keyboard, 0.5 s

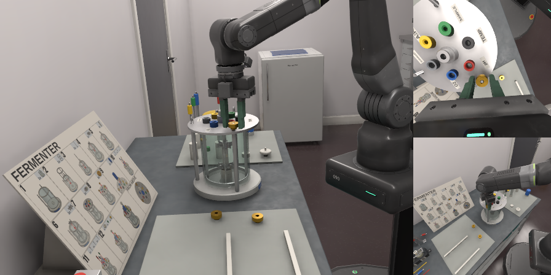R 47 291 948, 0 100 0, 88 0 -47, 33. Base. Camera 512, -3 32 95, 100 8 0

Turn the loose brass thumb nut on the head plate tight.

> q59
